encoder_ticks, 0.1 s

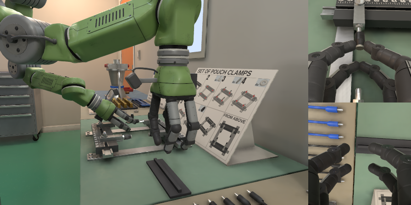R joints 32 -18 71 54 52 -136 -75, 428 -411 124, 0 0 -100, -9 100 0, 27, tips 19 -22 147, 18 21 147, -18 22 146, -18 -22 147. L joints -49 -40 44 79 114 62 -38, 440 17 38, 81 0 -59, -1 -100 0, 8, tips 18 12 146, 18 -12 146, -18 -5 146, -18 6 146. Torso joints 768. Base. Camera 263 -771 273, 33 93 -18, 94 -33 1
2409,1845,2851,2668,2634,496,1191,27,19,-22,147,18,21,147,-18,22,146,-18,-22,147,1491,1591,2552,2943,3341,2752,1620,8,18,12,146,18,-12,146,-18,-5,146,-18,6,146,768,0,0,2048

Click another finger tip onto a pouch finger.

2409,1844,2851,2668,2634,495,1191,26,19,-22,146,18,21,147,-18,21,147,-18,-22,146,1491,1596,2542,2936,3334,2742,1638,0,18,3,142,18,0,141,-18,7,140,-18,-5,140,768,0,0,2048
